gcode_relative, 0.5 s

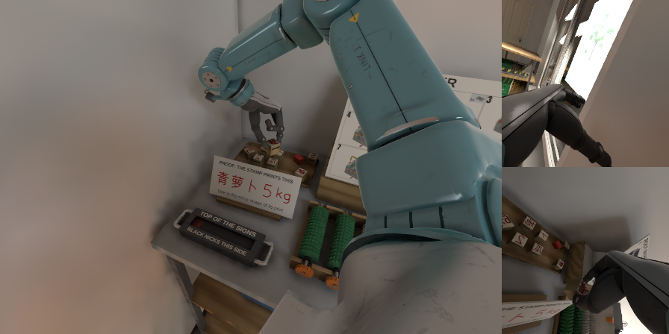R 396 -499 192, -41 14 -90, -31 -95 0, 13, tips 15 28 124, 15 67 125, 7 44 65. L 345 297 83, 92 16 -35, 12 -98 -15, 96, tips 15 12 123, 21 -106 124, 4 -106 125. Base. Head -50 41. Camera 110 -65 548, 48 -59 -65, -77 -64 0

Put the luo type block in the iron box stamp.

T1 G91 G1 X-20.5 Y117.7 Z-8.8 A0.1 B-0.1 C-32.0 S0.0
T1 M100 (middle) 0.0 1.0 -1.4
